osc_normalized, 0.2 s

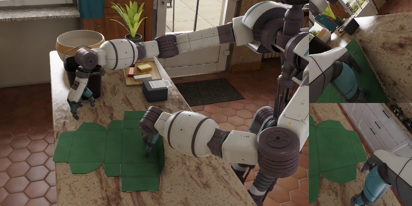R 866 -247 67, -22 -14 -97, 83 50 -26, 53, tips 21 8 154, 22 108 155, 9 54 93. L 633 30 23, 15 -4 -99, 26 97 0, 38, tips 20 -17 153, 21 -97 154, 9 -55 93. Base. Camera 947 1042 938, -27 -79 -55, -95 30 3

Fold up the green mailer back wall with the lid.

[0.035, -0.004, 0.052, 0.000, -0.012, 0.000, 0.11, 0.000, 0.000, 0.000, 0.000, 0.000, 0.000, 0.000, 0.000, 0.000, 0.000, 0.000, 0.000, 0.000, 0.000, 0.000, 0.36, 0.000, 0.000, 0.000, -0.003, -0.006, 0.003, 0.000, 0.000, 0.000, 0.000, 0.000, 0.000]
